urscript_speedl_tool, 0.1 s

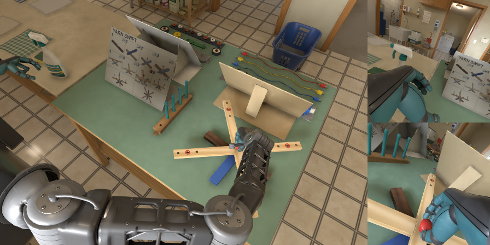R 234 849 477, -3 100 -1, 9 1 100, 21, tips 14 27 124, 24 63 125, 6 64 125, -10 43 56. L -678 719 783, 77 64 1, 1 0 -100, 50, tips 15 -14 124, 24 -80 126, 7 -80 125, -10 -40 66. Base. Camera 1751, 0 82 57, 100 0 0

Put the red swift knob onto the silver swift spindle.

speedl(in_tool([0.000, 0.000, 0.000, 0.00, 0.00, 0.00]), a=5) # right
rq_move(196) # right
set_thumb([0.002, -0.044, 0.006]) # right
set_index([0.002, 0.034, 0.005]) # right
set_middle([0.000, 0.026, 0.006]) # right
set_ring([0.000, 0.000, 0.000]) # right
speedl(in_tool([0.000, 0.000, 0.000, 0.00, 0.00, 0.00]), a=5) # left
rq_move(122) # left
set_thumb([0.000, 0.000, 0.000]) # left
set_index([0.000, 0.000, 0.000]) # left
set_middle([0.000, 0.000, 0.000]) # left
set_ring([0.000, 0.000, 0.000]) # left
set_base([0.000, 0.000, 0.00])
